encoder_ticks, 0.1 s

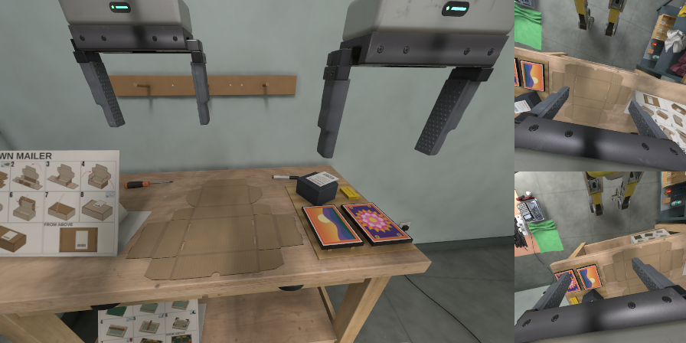R joints 140 42 -91 104 -45 109 -110, 306 -157 1266, 1 1 -100, 0 100 1, 110. L joints 134 25 -93 80 -52 111 -119, 392 104 1284, 1 -1 -100, 0 100 -1, 108. Torso joints 429. Base. Camera 131 -8 1330, 88 -7 -47, -8 -100 0
3639,2521,1015,3232,1539,3293,801,110,3578,2334,989,2961,1457,3305,696,108,429,0,0,2048

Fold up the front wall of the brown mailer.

3587,2577,1014,3303,1405,3159,750,89,3576,2496,957,3144,1387,3143,661,88,428,0,0,2048
